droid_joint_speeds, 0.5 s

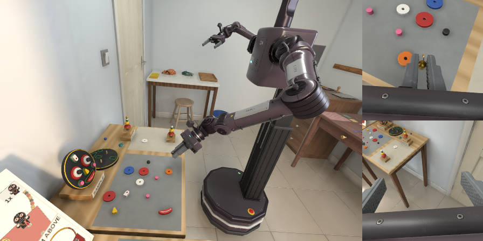R joints 94 127 -70 116 -59 52 -118, 355 -430 488, 63 61 -47, 70 -71 2, 110. L joints 32 69 -82 104 13 -53 -83, 501 382 73, 69 33 -65, 43 -90 0, 11. Torso joints 829. Base. Camera 469 969 566, 3 -88 -47, -99 -8 9

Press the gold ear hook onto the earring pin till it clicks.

[0.00, 0.00, 0.00, 0.00, 0.00, 0.00, 0.00, 0.00, 0.10, 0.21, -0.06, 0.07, -0.15, 0.95, -0.56, 1.00, 0.000, 0.000, 0.000, 0.000]
